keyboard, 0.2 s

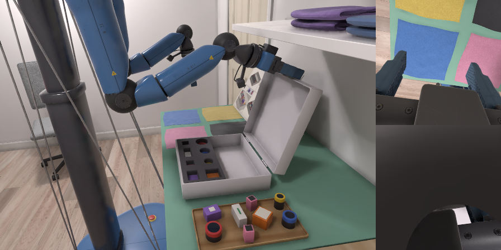R 305 187 739, 91 39 11, 12 0 -99, 70. L 1 314 1168, 10 99 1, 12 0 -99, 94. Base. Camera 517, -3 43 90, 100 6 0

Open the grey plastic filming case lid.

R> a6 r2 s1 l1 x1
